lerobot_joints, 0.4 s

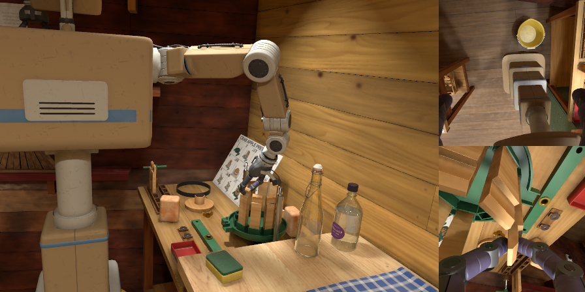R joints 74 135 -141 98 -12 30 -56, -17 -563 1015, 44 18 -88, -35 94 2, 4, tips 0 -10 145, 0 10 146. L joints 157 -9 -147 70 -50 83 -105, 390 123 1451, 0 0 -100, 0 -100 0, 126, tips 0 75 146, 0 -74 147. Torso joints 718. Base. Camera -1060 -61 1476, 91 -34 -25, -33 -94 6
{"right_j1.pos": 73.7, "right_j2.pos": 135.3, "right_j3.pos": -141.0, "right_j4.pos": 97.9, "right_j5.pos": -12.3, "right_j6.pos": 29.6, "right_j7.pos": -56.5, "right_grip.pos": 3, "right_thumb_x.pos": 0.0, "right_thumb_y.pos": -9.9, "right_thumb_z.pos": 145.1, "right_index_x.pos": 0.0, "right_index_y.pos": 10.2, "right_index_z.pos": 145.9, "left_j1.pos": 156.6, "left_j2.pos": -9.1, "left_j3.pos": -146.7, "left_j4.pos": 70.2, "left_j5.pos": -49.7, "left_j6.pos": 82.8, "left_j7.pos": -105.5, "left_grip.pos": 100, "left_thumb_x.pos": 0.0, "left_thumb_y.pos": 74.6, "left_thumb_z.pos": 146.0, "left_index_x.pos": 0.0, "left_index_y.pos": -74.1, "left_index_z.pos": 146.5, "t1.pos": 718.1, "forward.pos": 0.0, "left.pos": 0.0, "turn_left.pos": 0.0}

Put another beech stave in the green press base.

{"right_j1.pos": 76.0, "right_j2.pos": 134.5, "right_j3.pos": -143.2, "right_j4.pos": 96.3, "right_j5.pos": -12.0, "right_j6.pos": 29.2, "right_j7.pos": -56.9, "right_grip.pos": 0, "right_thumb_x.pos": 0.0, "right_thumb_y.pos": 9.1, "right_thumb_z.pos": 134.8, "right_index_x.pos": 0.0, "right_index_y.pos": -18.7, "right_index_z.pos": 129.1, "left_j1.pos": 156.6, "left_j2.pos": -9.1, "left_j3.pos": -146.7, "left_j4.pos": 70.2, "left_j5.pos": -49.7, "left_j6.pos": 82.8, "left_j7.pos": -105.5, "left_grip.pos": 100, "left_thumb_x.pos": 0.0, "left_thumb_y.pos": 74.6, "left_thumb_z.pos": 146.0, "left_index_x.pos": 0.0, "left_index_y.pos": -74.1, "left_index_z.pos": 146.5, "t1.pos": 718.1, "forward.pos": 0.0, "left.pos": -0.1, "turn_left.pos": 0.0}
